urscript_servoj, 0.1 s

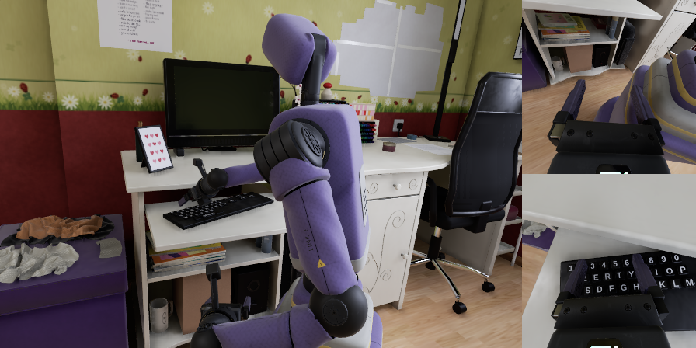R joints 55 43 -64 93 5 -69 -98, 513 -232 663, 72 -33 -62, -41 -91 0, 68. L joints -25 19 12 100 104 -78 73, 195 116 600, 26 -94 -24, -95 -29 9, 68. Torso joints 169. Camera -72 680 1062, 34 -90 -27, -93 -36 6
servoj([0.9653, 0.7547, -1.1165, 1.6247, 0.0866, -1.1989, -1.7069]) # right
rq_move(0) # right
servoj([-0.4349, 0.3252, 0.2083, 1.7511, 1.8122, -1.3659, 1.2802]) # left
rq_move(0) # left
set_torso([0.169])

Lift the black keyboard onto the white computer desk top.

servoj([0.9799, 0.7453, -1.1127, 1.5906, 0.1263, -1.1810, -1.7312]) # right
